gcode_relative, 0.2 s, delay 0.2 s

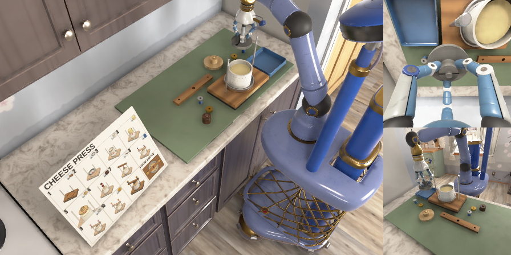R 517 -109 201, -1 1 -100, 50 87 1, 33, tips 0 -21 146, 23 13 145, -23 14 146. Base. Camera -229 1039 1231, 43 -45 -78, -74 -68 -1

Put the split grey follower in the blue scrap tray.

G91 G1 X-22.8 Y-28.8 Z-24.9 A0.0 B0.0 C0.0 S18.4
